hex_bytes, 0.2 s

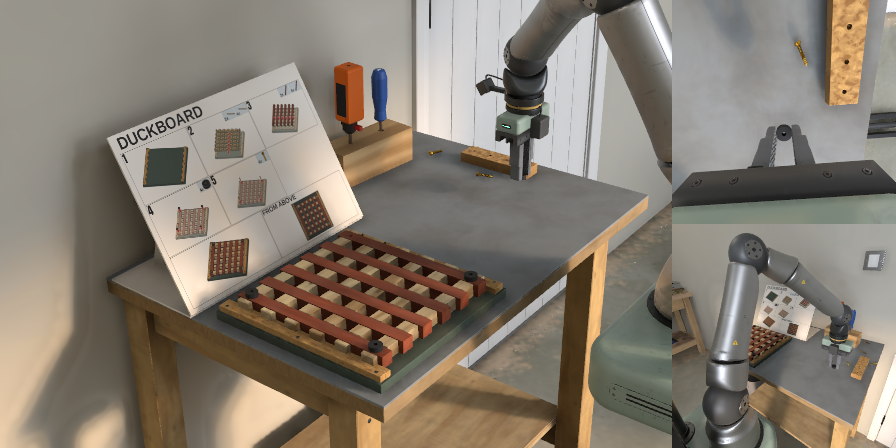R 309 845 1810, 0 100 0, 64 0 77, 20. Base. Camera 897, -2 46 89, 100 4 0

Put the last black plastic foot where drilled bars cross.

8D355D7B6800800800FFF800800800
